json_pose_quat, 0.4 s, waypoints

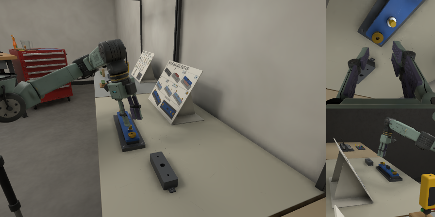R 632 -237 921, 19 -11 -98, 86 50 11, 45. Camera 425 -815 1206, 47 80 -37, 86 -50 2
{"arm": {"position": [0.632, -0.237, 0.921], "rotation": [0.109, 0.501, 0.858, 0.001], "gripper": 0.045}}

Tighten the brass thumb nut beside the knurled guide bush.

{"arm": {"position": [0.628, -0.235, 0.957], "rotation": [0.265, 0.381, 0.885, -0.032]}}
